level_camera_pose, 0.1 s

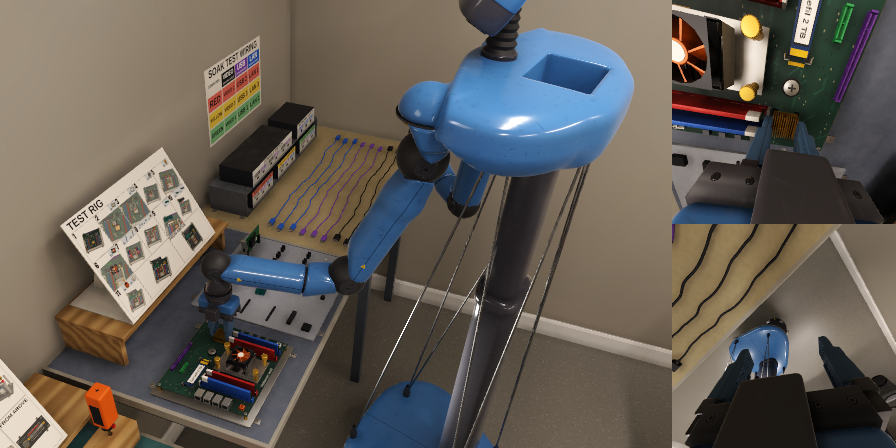R 325 1083 1772, -1 100 0, 77 1 64, 94. L -246 1133 1091, -1 100 0, -94 -1 33, 33. Base. Camera 1178, 3 58 82, 100 -5 0
R581771693499600500577501564094 L439783523499600500406499533033 B500500500

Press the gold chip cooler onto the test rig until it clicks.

R581771693500600500577500564094 L439784523500600500406500533000
